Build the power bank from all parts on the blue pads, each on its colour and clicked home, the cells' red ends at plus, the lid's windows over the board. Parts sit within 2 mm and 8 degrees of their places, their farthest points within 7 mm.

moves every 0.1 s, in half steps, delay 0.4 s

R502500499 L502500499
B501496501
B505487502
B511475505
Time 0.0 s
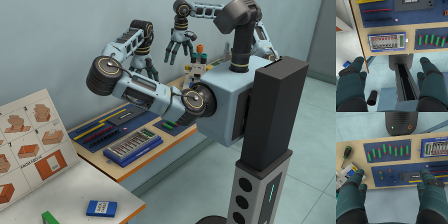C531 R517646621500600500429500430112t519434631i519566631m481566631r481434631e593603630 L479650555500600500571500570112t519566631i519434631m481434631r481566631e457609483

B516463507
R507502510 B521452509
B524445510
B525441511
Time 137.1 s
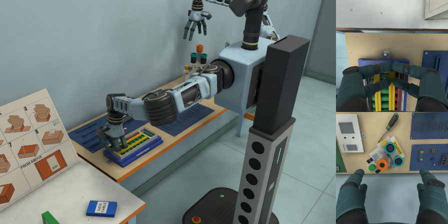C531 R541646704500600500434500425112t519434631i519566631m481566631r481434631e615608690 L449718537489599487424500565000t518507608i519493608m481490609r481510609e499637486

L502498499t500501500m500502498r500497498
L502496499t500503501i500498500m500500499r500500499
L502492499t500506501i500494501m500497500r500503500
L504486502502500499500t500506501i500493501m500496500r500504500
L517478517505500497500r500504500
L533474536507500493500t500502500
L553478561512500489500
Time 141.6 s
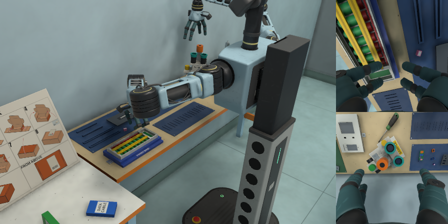C531 R541646704500600500434500425112t519434631i519566631m481566631r481434631e615608690 L474712580500600499454501589034t518525610i519475610m481475610r481525609e481640508

L556498634502556499500
L556500634503554500500
L556500634503556500500
L556500634503556500500
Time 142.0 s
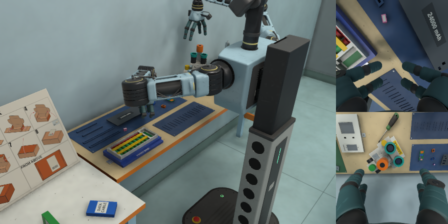C531 R541646704500600500434500425112t519434631i519566631m481566631r481434631e615608690 L483712603500600500485500599033t518525610i519475610m481475610r481525609e475642531

L554498636503556500500
L553498634503554500500
L553502634503554500500
L553508629503554500500
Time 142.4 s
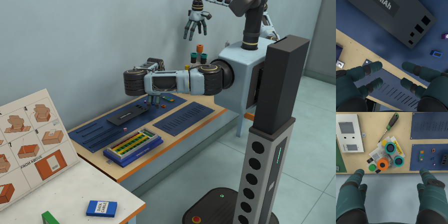C531 R541646704500600500434500425112t519434631i519566631m481566631r481434631e615608690 L492712626500600499518500598033t518524610i519476610m481475610r481524609e476644555

L545524612503548500500
L536540589503538500500
L522544555503524500500
L509536526
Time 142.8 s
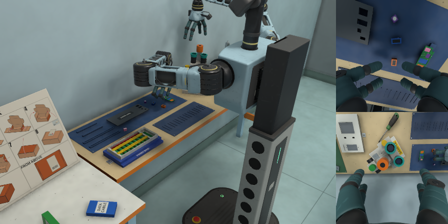C531 R541646705500600500434500425112t519434631i519566631m481566631r481434631e615608690 L503713651501600499551501586033t518524610i519476610m481475610r481524609e486646577

L499524506
L496516498
hold
hold
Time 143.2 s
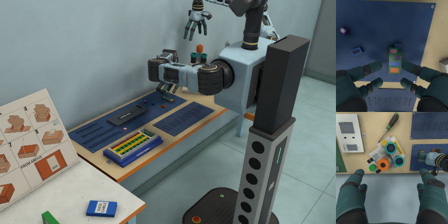C531 R542646705500600500434500425112t519434631i519566631m481566631r481434631e615608690 L508718663501600499566500576033t518524610i519476610m481475610r481524609e497649589

hold
hold
hold
hold
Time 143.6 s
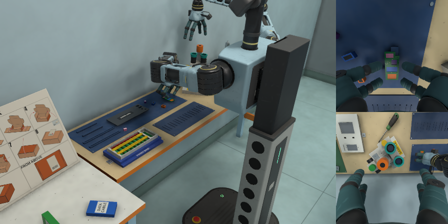C531 R541646705500600500434500425112t519434631i519566631m481566631r481434631e615608690 L507721664501600500566500575033t518524610i519476610m481475610r481524609e498650589

hold
L499498496
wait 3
L500510497
L500522497
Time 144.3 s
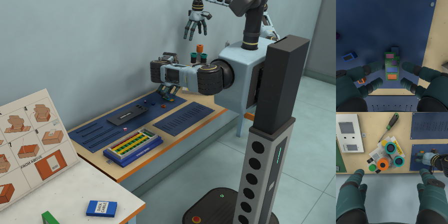C531 R541646705500600500434500425112t519434631i519566631m481566631r481434631e615608690 L507721663500600500566500575033t518524610i519476610m481475610r481524609e497650589

L502526496
L502522496
L500512497
hold
hold
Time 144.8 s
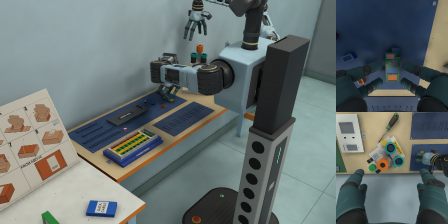C531 R541646705500600500434500425112t519434631i519566631m481566631r481434631e615608690 L507724664501600500566500575033t518524610i519476610m481475610r481524609e498651589

hold
Lt500496500i500504500m500505500r500495500
hold
L500500497t500494500i500506500r500495500
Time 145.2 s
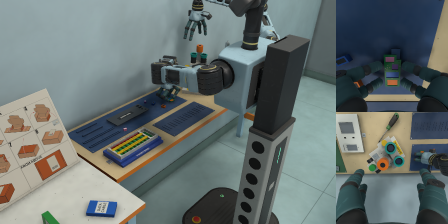C531 R541646705500600500434500425112t519434631i519566631m481566631r481434631e615608690 L507725664501600500566500575033t518524610i519476610m481475610r481524609e498652589

Lt500494500i500506500m500505500r500495500
Lt500496500i500503500m500505500r500495500
Lt500499499i500502499m500502499r500499499
Lt500498497i500505496m500503497r500497497
Lt500497497m500504497r500497497
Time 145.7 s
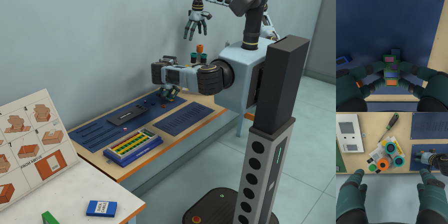C531 R542646704500600500434500425112t519434631i519566631m481566631r481434631e615608690 L507725664500600500566500575022t518518610i519480610m481480610r481519610e499652589

Lt500497498i500505497m500504498r500496498
L500498497i500505498m500504498r500495498
L499494496501498502500
L500486493501496502500
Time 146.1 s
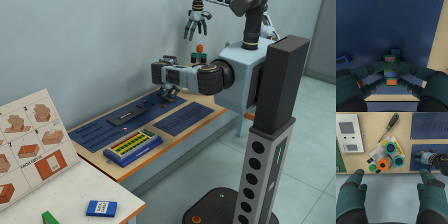C531 R541646705500600500434500425112t519434631i519566631m481566631r481434631e615608690 L507725664501600500566500575019t518517608i519482608m481482608r481517608e499652589

L497478485500486500500t500497499
L485476462500458500500
L475478434500428500500
L465484412500400500500
L461490400502386499500
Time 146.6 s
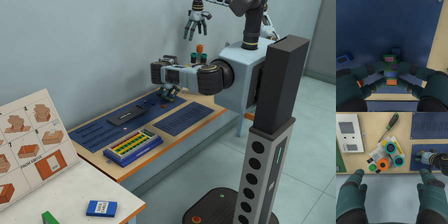C531 R541646705500600500434500425112t519434631i519566631m481566631r481434631e615608690 L507724663500600500564500577019t518517608i519482609m481482609r481517608e497651588

L460496396500380497500
L460498396499380498500
L460500396499380498500e457496405
L463502399499384498500e465494409
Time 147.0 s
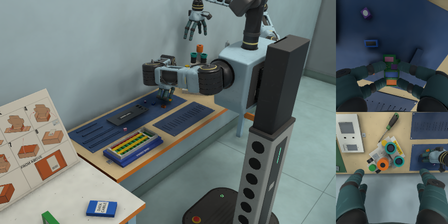C531 R541646704500600500434500425112t519434631i519566631m481566631r481434631e615608690 L502721651499600501520499598019t518517609i519482609m481482609r481517609e487650577

L468506413499400498500
L474510432497422500500
L486512459497452500500
L493514480
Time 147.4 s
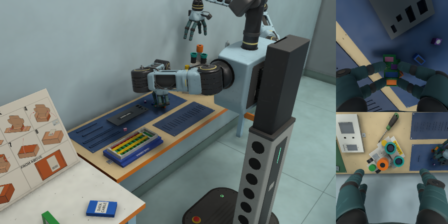C531 R541646704500600500434500425112t519434631i519566631m481566631r481434631e615608690 L495721634499600501453499588019t518517609i519482609m481482609r481517609e479649560

L500512493
L500510497
L502506499
hold
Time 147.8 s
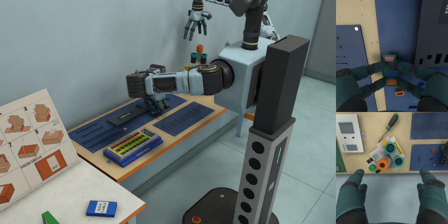C531 R541646704500600500434500425112t519434631i519566631m481566631r481434631e615608690 L492723625500600500425499566019t518517609i519482609m481482609r481517609e477649552

hold
hold
hold
hold
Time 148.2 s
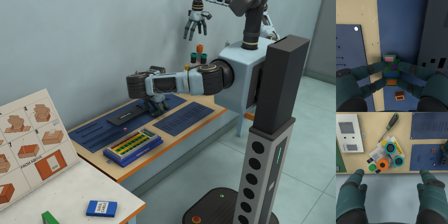C531 R541646704500600500434500425112t519434631i519566631m481566631r481434631e615608690 L492724625500600500425500566019t518517609i519482609m481482609r481517609e477650552

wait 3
L500504500502500499500
L500508500500498497500
L500514500
L500516500
L502514499
hold
hold
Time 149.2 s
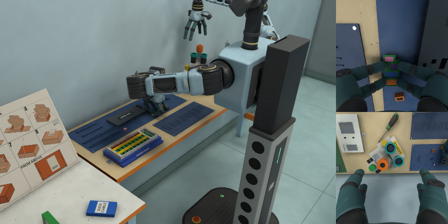C531 R541646704500600500434500425112t519434631i519566631m481566631r481434631e615608690 L492726625501600500424501565019t518517609i519482609m481482609r481517609e477651552

hold
L500500497t500498499i500503499m500502499r500498499
L500498497t500499500i500499500m500499500r500499500
L500496497t500502500i500498500m500498500r500502500
L502492499t500505500i500495500m500495500r500505500
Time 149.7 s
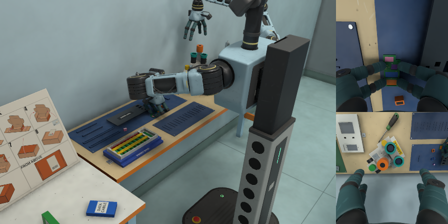C531 R541646704500600500434500425112t519434631i519566631m481566631r481434631e615608690 L492727625501600500424501565019t518517609i519482609m481482609r481517609e477652553

L502484499t500507500i500494500m500495500r500507500
L502478499
L499478498
L499484498
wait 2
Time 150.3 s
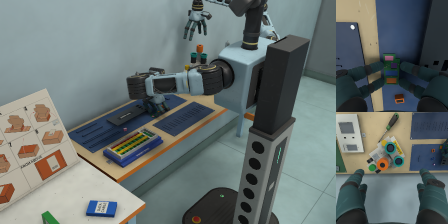C531 R541646704500600500434500425112t519434631i519566631m481566631r481434631e615608690 L492725626501600500424501565031t518524609i519476609m481477609r481523609e477651552

hold
L502490499t500495500i500505500m500505500r500495500
L505480504
L518468529504492499500t500495500i500505500
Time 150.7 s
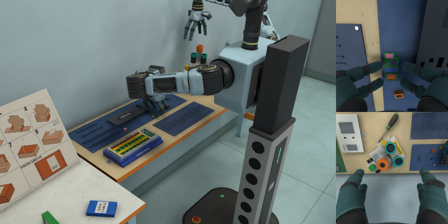C531 R541646704500600500434500425112t519434631i519566631m481566631r481434631e615608690 L492723625501600500424501565033t518524609i519475609m481476609r481524609e477650552

L530464557506484498500t500499500i500501500m500501500r500499500
L545472584509478496500t500498499i500504498m500504498r500496498
L551486596508474494500t500499500i500501500m500501500r500499500
L549498590508476494500t500498499i500504499m500503499r500497499
L541506572507480495500t500501501i500499501m500499501r500501501
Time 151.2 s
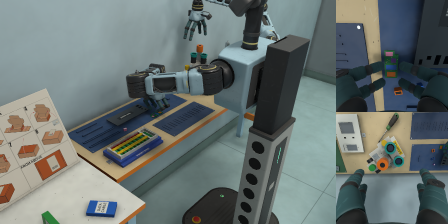C531 R541646704500600500434500425112t519434631i519566631m481566631r481434631e615608690 L493720628501600501423500564023t518519609i519480609m481481609r481519609e477649555

L526510543506488498500t500500501i500500501r500500501
L512512521m500499501
L503512505
L502510499
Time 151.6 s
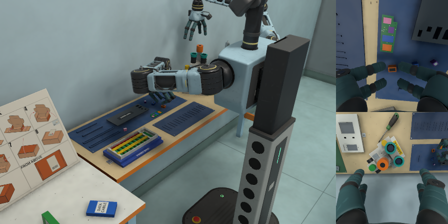C531 R541646705500600500434500425112t519434631i519566631m481566631r481434631e615608690 L502718645504600505414501551019t518518608i519483608m481483608r481517608e482651568

L500506497
hold
hold
hold
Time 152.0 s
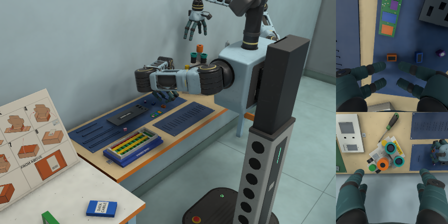C531 R541646704500600500434500425112t519434631i519566631m481566631r481434631e615608690 L503720648504600507413500549020t518518609i519482609m481482609r481518609e483652570

L502512499502498499500
L503522498
L503526498
L502520499
L502512499
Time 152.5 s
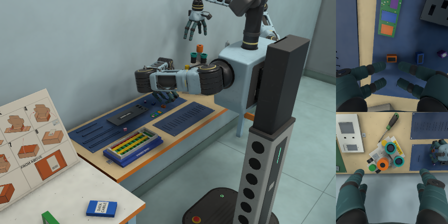C531 R541646704500600500434500425112t519434631i519566631m481566631r481434631e615608690 L503720648504600507413500549020t518518609i519482609m481482609r481518609e484652570

hold
L500502497
hold
hold
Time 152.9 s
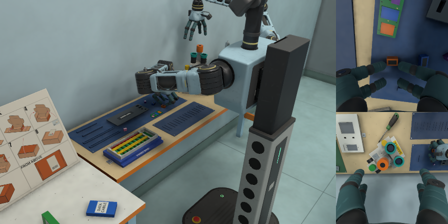C531 R541646704500600500434500425112t519434631i519566631m481566631r481434631e615608690 L504724648504600508412500548020t518518609i519482609m481482609r481518609e484654570

hold
Lt500495500i500505500m500505500r500495500
hold
Lt500495500i500505500m500505500r500495500
Lt500500499i500499500m500505500r500495500
Lt500501499i500500499m500505500r500495500
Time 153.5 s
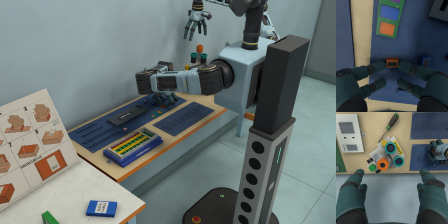C531 R541646704500600500434500425112t519434631i519566631m481566631r481434631e615608690 L504725648504600508412500548019t518518609i519482609m481482609r481518609e484654570

Lm500505500r500495500
Lm500505500r500495500
Lm500505500r500495500
Lt500499500m500500499r500500499
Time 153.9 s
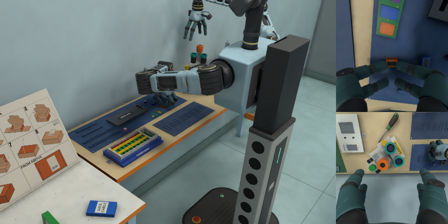C531 R541646704500600500434500425112t519434631i519566631m481566631r481434631e615608690 L504725648504600508412500548014t518515610i519484610m481488609r481511609e484654570

Lt500498499i500504498m500502498r500498498
Lt500497498m500502497r500498497
L500498497i500505498m500503498r500497498
L500494497t500498499m500503498r500497498
